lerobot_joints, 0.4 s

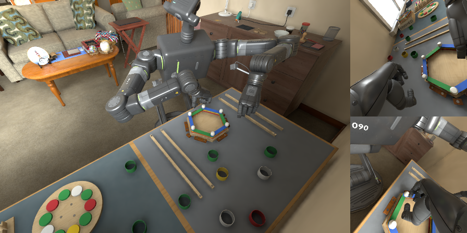R joints 93 36 -65 122 107 -77 -27, 359 -27 73, 0 0 -100, -37 93 0, 9, tips 18 29 106, 18 63 108, 7 43 74, -10 40 66, -21 39 59. L joints 122 48 -94 115 89 -59 25, 512 102 110, 0 0 -100, -70 71 0, 17, tips 17 -25 107, 17 -70 108, 6 -44 74, -10 -40 66, -21 -39 60. Torso joints 120. Base. Camera 940 -333 637, -68 20 -70, 31 95 -3
{"right_j1.pos": 92.7, "right_j2.pos": 35.7, "right_j3.pos": -65.2, "right_j4.pos": 121.8, "right_j5.pos": 106.6, "right_j6.pos": -76.9, "right_j7.pos": -26.7, "right_grip.pos": 9, "right_thumb_x.pos": 17.8, "right_thumb_y.pos": 29.4, "right_thumb_z.pos": 106.5, "right_index_x.pos": 17.8, "right_index_y.pos": 62.5, "right_index_z.pos": 107.7, "right_middle_x.pos": 6.7, "right_middle_y.pos": 43.2, "right_middle_z.pos": 73.8, "right_ring_x.pos": -10.1, "right_ring_y.pos": 40.2, "right_ring_z.pos": 65.7, "right_little_x.pos": -21.2, "right_little_y.pos": 39.2, "right_little_z.pos": 59.3, "left_j1.pos": 122.2, "left_j2.pos": 48.4, "left_j3.pos": -93.8, "left_j4.pos": 115.0, "left_j5.pos": 88.9, "left_j6.pos": -59.1, "left_j7.pos": 24.8, "left_grip.pos": 18, "left_thumb_x.pos": 17.5, "left_thumb_y.pos": -24.6, "left_thumb_z.pos": 106.6, "left_index_x.pos": 16.9, "left_index_y.pos": -69.5, "left_index_z.pos": 107.9, "left_middle_x.pos": 6.3, "left_middle_y.pos": -43.8, "left_middle_z.pos": 74.1, "left_ring_x.pos": -9.9, "left_ring_y.pos": -40.3, "left_ring_z.pos": 65.9, "left_little_x.pos": -21.4, "left_little_y.pos": -38.8, "left_little_z.pos": 59.7, "t1.pos": 119.7, "forward.pos": 0.0, "left.pos": 0.0, "turn_left.pos": 0.0}

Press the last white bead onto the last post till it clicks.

{"right_j1.pos": 92.3, "right_j2.pos": 30.6, "right_j3.pos": -68.0, "right_j4.pos": 122.4, "right_j5.pos": 100.7, "right_j6.pos": -73.7, "right_j7.pos": -20.6, "right_grip.pos": 0, "right_thumb_x.pos": 17.6, "right_thumb_y.pos": 34.7, "right_thumb_z.pos": 106.5, "right_index_x.pos": 18.5, "right_index_y.pos": 54.5, "right_index_z.pos": 107.7, "right_middle_x.pos": 6.7, "right_middle_y.pos": 43.6, "right_middle_z.pos": 73.2, "right_ring_x.pos": -10.2, "right_ring_y.pos": 40.1, "right_ring_z.pos": 65.4, "right_little_x.pos": -21.5, "right_little_y.pos": 39.2, "right_little_z.pos": 58.6, "left_j1.pos": 122.8, "left_j2.pos": 56.6, "left_j3.pos": -91.2, "left_j4.pos": 111.4, "left_j5.pos": 96.4, "left_j6.pos": -62.6, "left_j7.pos": 11.9, "left_grip.pos": 18, "left_thumb_x.pos": 17.4, "left_thumb_y.pos": -24.7, "left_thumb_z.pos": 106.5, "left_index_x.pos": 17.0, "left_index_y.pos": -69.9, "left_index_z.pos": 107.2, "left_middle_x.pos": 6.3, "left_middle_y.pos": -43.9, "left_middle_z.pos": 73.5, "left_ring_x.pos": -9.9, "left_ring_y.pos": -40.4, "left_ring_z.pos": 65.9, "left_little_x.pos": -21.6, "left_little_y.pos": -38.8, "left_little_z.pos": 59.5, "t1.pos": 119.5, "forward.pos": -0.1, "left.pos": 0.1, "turn_left.pos": 0.0}
